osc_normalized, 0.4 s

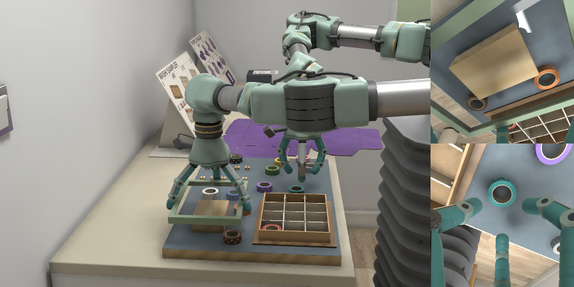R 388 -140 83, 0 0 -100, -11 -99 0, 52, tips 0 -34 146, 30 17 146, -29 17 146. L 602 3 76, 0 0 -100, -10 -100 0, 142, tips 0 94 139, 82 -47 139, -82 -47 138. Base. Camera 529 1103 578, 5 -95 -32, -100 -4 -4

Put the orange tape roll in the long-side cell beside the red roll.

[0.002, 0.003, 0.002, 0.000, 0.000, 0.000, 0.27, 0.000, 0.000, 0.000, 0.000, 0.000, 0.000, 0.000, 0.000, 0.000, -0.015, 0.065, 0.015, 0.000, 0.000, 0.000, -1.00, 0.000, 0.000, 0.000, 0.000, 0.000, 0.000, 0.000, 0.000, 0.000, 0.000, 0.000, 0.000]
